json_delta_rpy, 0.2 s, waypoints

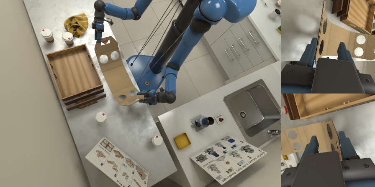R 576 -130 1078, 34 51 -79, -4 -83 -55, 50. L 496 393 1081, 55 -48 -69, -4 -84 55, 50. Base. Camera 818 559 2145, -30 -17 -94, -86 46 19

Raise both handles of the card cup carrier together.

{"right": {"position": {"x": 0.4, "y": 1.8, "z": 5.5}, "rotation": {"roll": 1.5, "pitch": -0.2, "yaw": 0.0}}, "left": {"position": {"x": -0.2, "y": -1.8, "z": 5.4}, "rotation": {"roll": -1.6, "pitch": -0.8, "yaw": 0.5}}, "base": {"forward": -0.1, "left": -0.1, "turn_left": 0.0}}
